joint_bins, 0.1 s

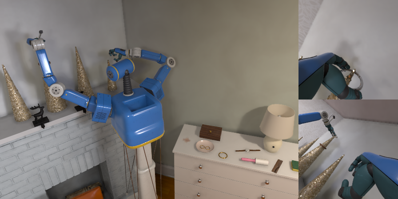R joints 96 85 -32 130 84 -48 53, 392 -40 874, 54 54 -65, 45 46 76, 17, tips 17 24 106, 17 69 108, 7 44 74. L joints 111 80 -30 58 68 -81 79, 545 465 1087, 80 -54 -24, -57 -82 -7, 71, tips 15 -3 124, 21 -87 125, 4 -91 125. Torso joints 941. Base. Camera -1412 621 1550, 76 -42 -50, -51 -86 -6

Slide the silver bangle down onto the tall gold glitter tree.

128 128 128 128 128 128 128 46 128 128 128 128 128 128 128 128 128 121 131 129 133 133 123 122 150 128 128 128 128 128 128 128 128 128 128 128 128 128
